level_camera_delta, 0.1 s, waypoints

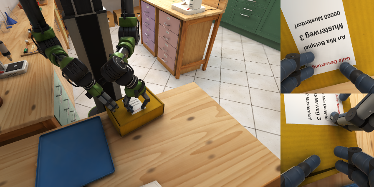R -151 528 469, 62 73 -27, 38 -59 -71, 19, tips 0 -18 145, 12 18 146, -12 18 147. L -40 535 469, 0 100 -2, 99 0 17, 35, tips 0 26 145, 12 -26 146, -12 -26 147. Base. Camera 1407, -3 69 72, 100 5 0

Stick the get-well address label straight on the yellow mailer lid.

R501506500499501501516t500484503i500500500m500500500 L501504500500500501504t500504501i500500500m500500500 B499500500
